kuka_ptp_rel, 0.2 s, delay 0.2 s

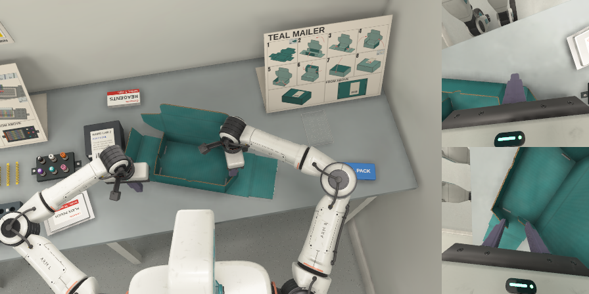R joints 112 25 -107 89 -70 83 -37, 484 -105 82, 0 0 -100, 99 12 0, 56. L joints 93 49 -86 109 -83 92 -122, 431 194 54, -1 -8 -100, 3 100 -8, 0. Torso joints 295. Base. Camera -2 -46 1427, 38 -2 -93, -6 -100 0

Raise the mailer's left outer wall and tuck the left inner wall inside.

R: GRIP(55.2)
L: PTP_REL {A1 -1.57, A2 -4.98, A3 -0.45, A4 -9.28, A5 -0.80, A6 -1.15, A7 -6.08}
